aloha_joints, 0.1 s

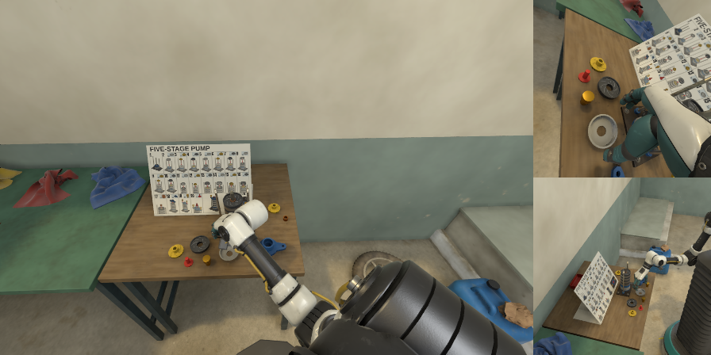R joints 6 9 103 18 -72 -13, 475 -252 83, 1 0 -100, 97 26 1, 84, tips 15 -2 124, 23 97 126, 6 96 125, -10 40 65, -22 39 58. Torso joints 444. Base. Head -42 41. Camera 54 -60 756, 57 -50 -65, -67 -75 0
[0.110, 0.165, 1.796, 0.309, -1.265, -0.219, 0.87, 0.015, -0.002, 0.124, 0.023, 0.097, 0.126, 0.006, 0.096, 0.125, -0.010, 0.040, 0.065, -0.022, 0.039, 0.058, 0.444, 0.000, 0.000, 0.000, -0.728, 0.709]

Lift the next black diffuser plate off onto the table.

[0.166, 0.202, 1.915, 0.337, -1.433, -0.162, 0.88, 0.015, -0.002, 0.124, 0.024, 0.097, 0.126, 0.006, 0.097, 0.125, -0.010, 0.040, 0.065, -0.021, 0.039, 0.060, 0.444, 0.000, 0.000, 0.000, -0.727, 0.709]
